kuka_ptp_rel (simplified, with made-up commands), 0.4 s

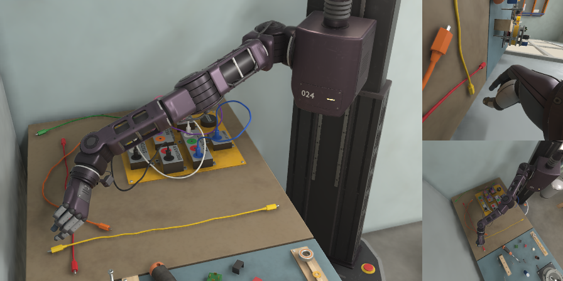R joints 88 6 122 40 -44 -46 -157, 742 -361 50, 65 -45 -61, 58 81 3, 9, tips 13 24 105, 13 54 106, 5 36 62, -8 34 55, -18 33 50. Torso joints 569. Base. Camera 1316 340 829, -73 -41 -55, -48 88 -1

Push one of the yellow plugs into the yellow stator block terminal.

PTP_REL {A1 -5.28, A2 2.54, A3 -0.01, A4 -7.12, A5 2.22, A6 2.53, A7 -0.12}
